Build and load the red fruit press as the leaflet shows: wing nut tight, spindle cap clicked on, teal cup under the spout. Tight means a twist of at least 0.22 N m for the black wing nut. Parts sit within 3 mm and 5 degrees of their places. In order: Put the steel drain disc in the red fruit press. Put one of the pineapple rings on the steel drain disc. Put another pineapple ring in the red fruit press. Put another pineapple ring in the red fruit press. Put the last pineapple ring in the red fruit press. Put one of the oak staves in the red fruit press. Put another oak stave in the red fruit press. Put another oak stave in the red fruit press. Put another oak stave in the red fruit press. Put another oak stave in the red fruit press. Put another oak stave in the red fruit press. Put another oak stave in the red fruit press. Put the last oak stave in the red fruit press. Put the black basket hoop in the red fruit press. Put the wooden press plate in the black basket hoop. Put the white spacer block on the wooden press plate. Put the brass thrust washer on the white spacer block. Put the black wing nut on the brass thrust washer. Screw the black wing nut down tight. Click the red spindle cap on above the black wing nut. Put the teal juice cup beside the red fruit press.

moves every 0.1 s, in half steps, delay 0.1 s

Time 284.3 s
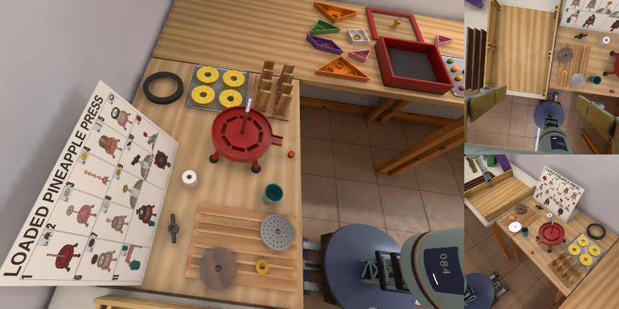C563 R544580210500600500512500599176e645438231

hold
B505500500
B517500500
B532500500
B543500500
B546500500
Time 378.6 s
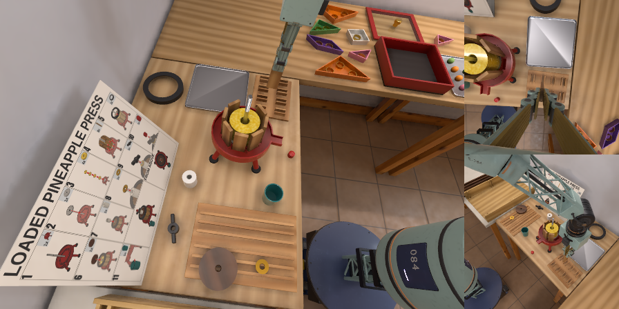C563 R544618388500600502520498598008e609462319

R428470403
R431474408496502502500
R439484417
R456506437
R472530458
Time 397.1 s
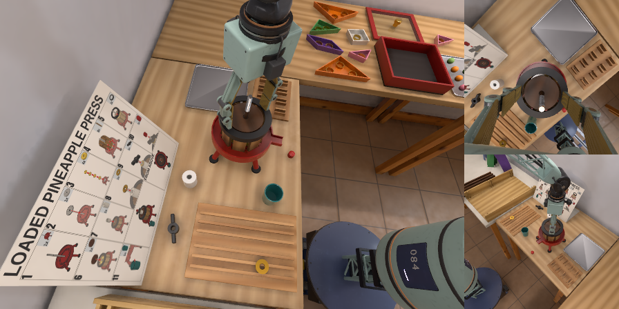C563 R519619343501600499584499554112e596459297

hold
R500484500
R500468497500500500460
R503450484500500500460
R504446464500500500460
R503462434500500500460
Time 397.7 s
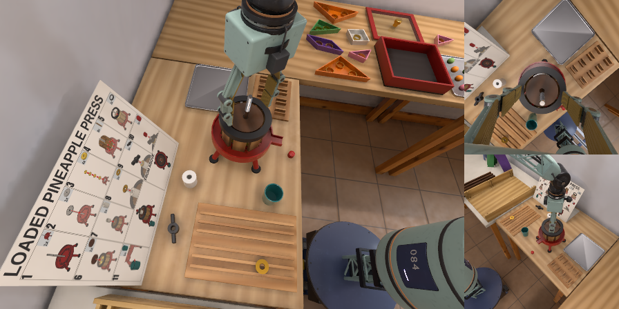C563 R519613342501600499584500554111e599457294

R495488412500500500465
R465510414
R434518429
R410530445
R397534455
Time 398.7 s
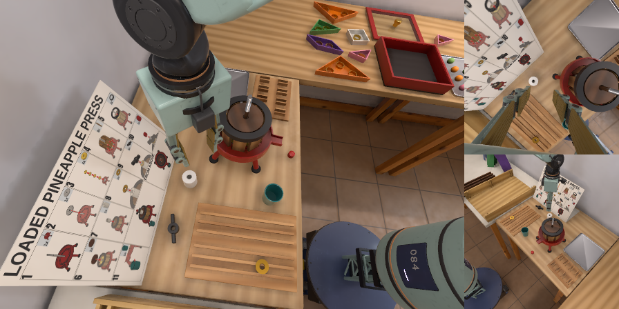C563 R486620311503600500584498554064e576468280

R478586492
R491580498
R499566502
R502546501
R502528501
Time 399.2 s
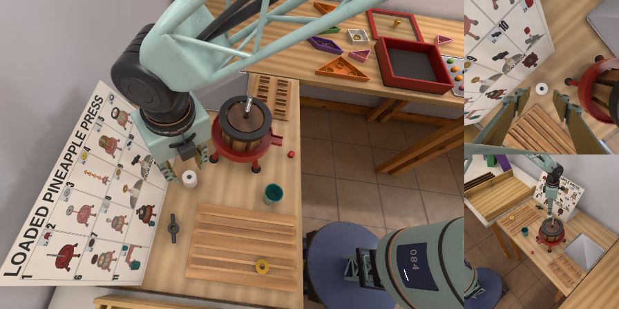C563 R480641308502600500584499554064e565480282

R500514503
hold
hold
hold
R500512500
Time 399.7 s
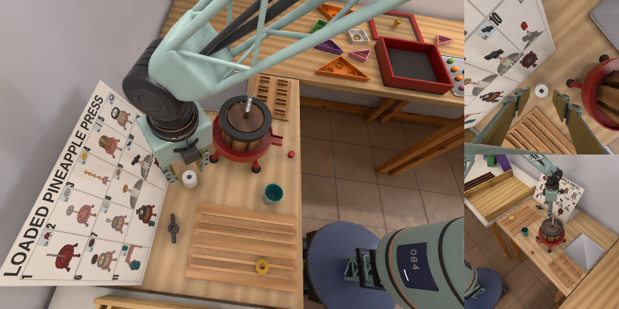C563 R480645309500600500584500554064e564481283

R501526498
R500538500
R500540500
R500538500
R500532500
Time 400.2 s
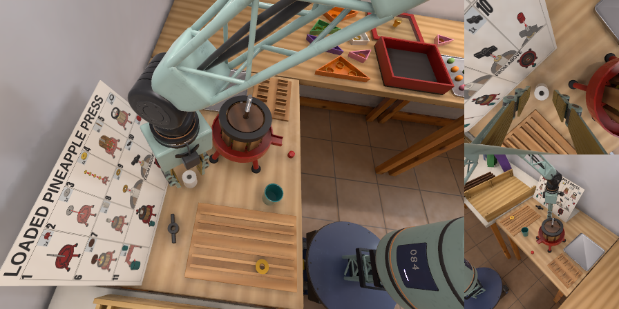C563 R480652309500600500584500554064e561485284

R500522500
R500512500502500501465
hold
hold
R500500500
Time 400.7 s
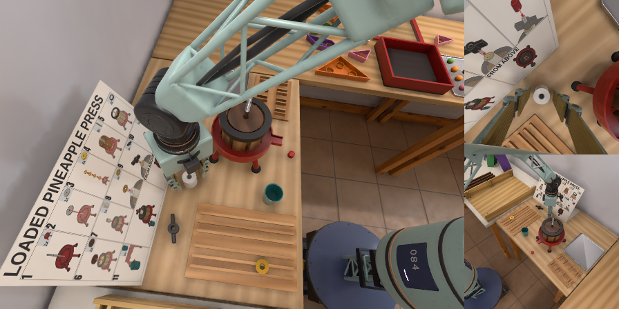C563 R480657309500600500584500554064e558488284

hold
hold
hold
hold
R500498500
R500486500
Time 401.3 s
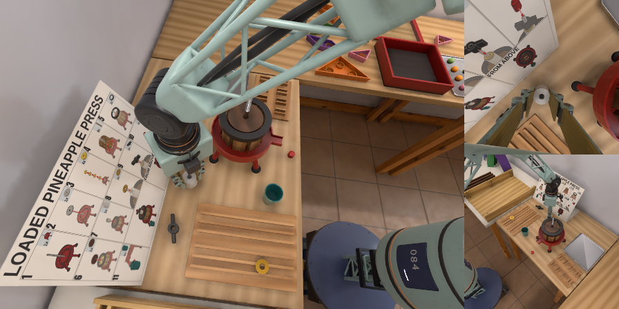C563 R480657309500600500584500554038e558488284

R502468501
R506442505
R514424512
R528410523
R541404535
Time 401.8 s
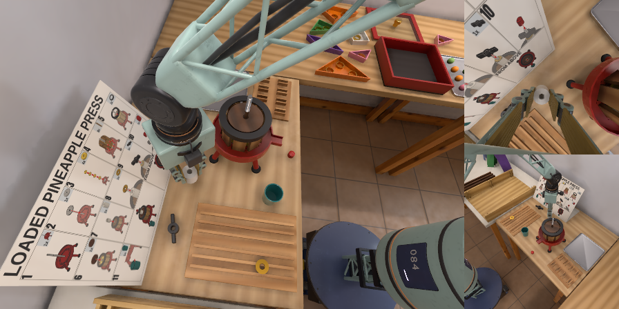C563 R481646310499600501584500554038e564481283

R549402544
R552402546
R552402546
R554402545
R554402545
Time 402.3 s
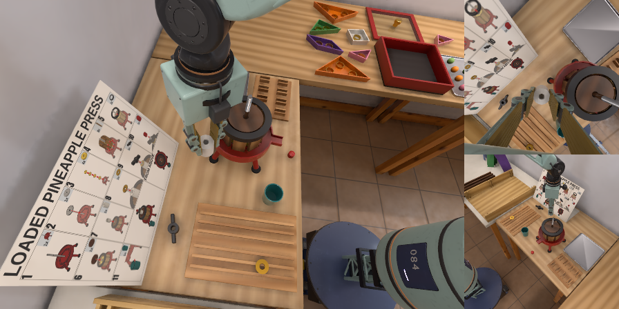C563 R494620321498600500584502554038e583464285

R552402546
R552404546
R552408546
R554428548
R555454549
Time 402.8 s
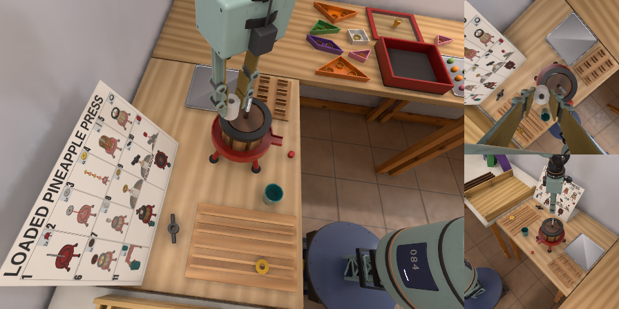C563 R508594333498600500584501554038e602452286

R549484544
R537504534
R519518518
R506522508
hold
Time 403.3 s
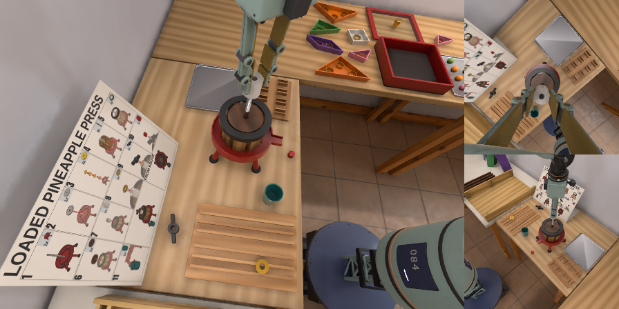C563 R519589343499600500584501554038e609449289

R500504500
hold
hold
R500508500
R500518500
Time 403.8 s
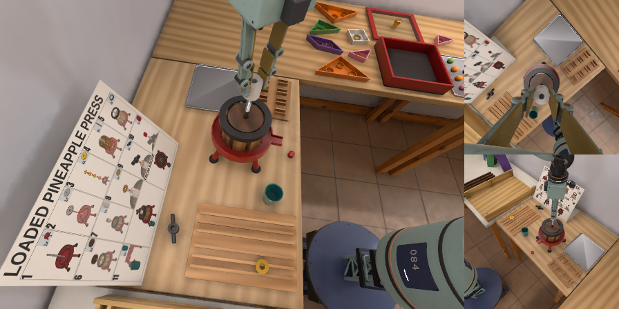C563 R519591343500600500584500554038e608450289

R500530500
R500540500
R498560499500500500500
R500576500
R500572500
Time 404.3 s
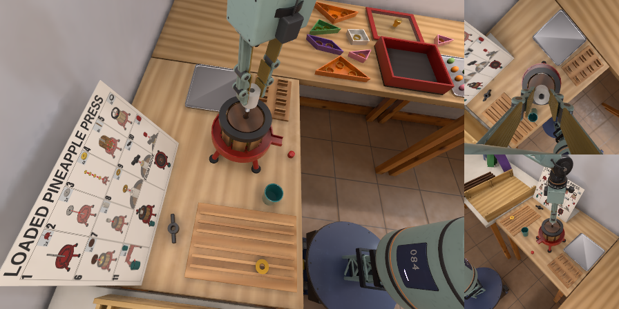C563 R519601343500600500584500554038e604453292

R500554500
R500534500
R500520500502500501516
hold
R501500498500500500500
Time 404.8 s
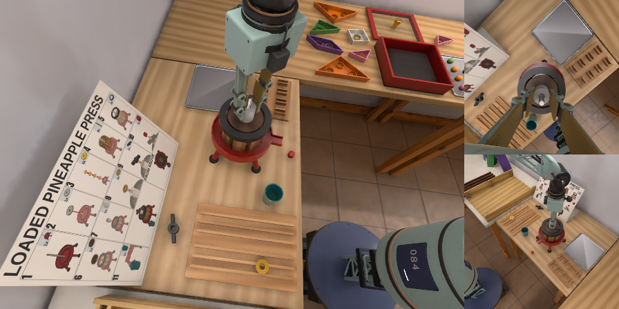C563 R519614343500600500584500554038e598457295

hold
R500500500
hold
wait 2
R500484500
R503464497
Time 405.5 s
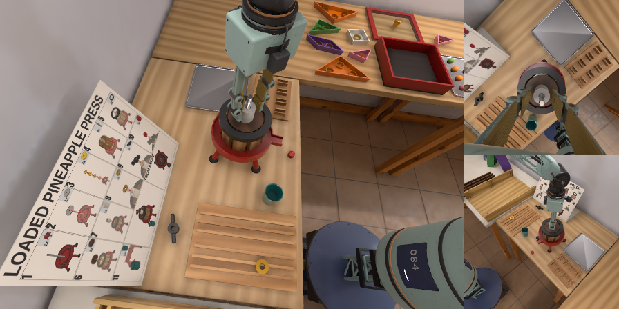C563 R519614343500600500584500554054e598457295

R511448481
R521446460
R538468427
R547496401
R538526389
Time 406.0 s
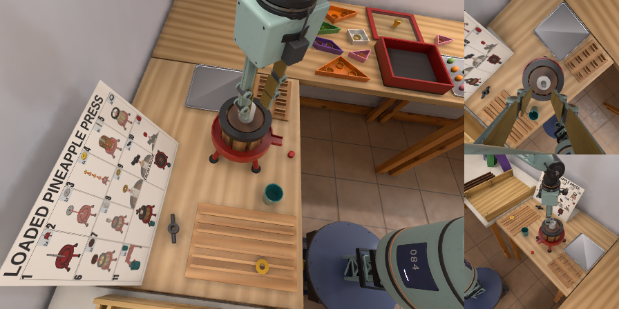C563 R524604334500600501584500554054e607450287

R525542386
R513558385
R507564386
R506564387
R506564387
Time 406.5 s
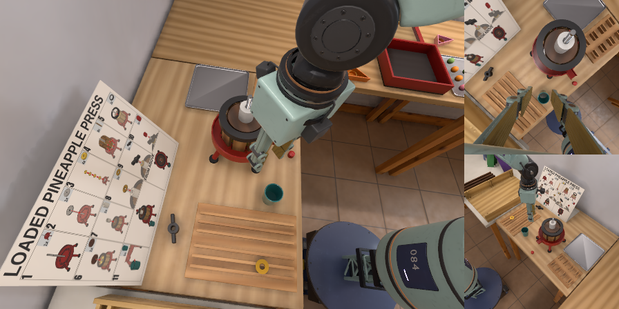C563 R530615304500600502584499554054e607446273

R504564389
R503566388
R504566386
R506566387
R505562392
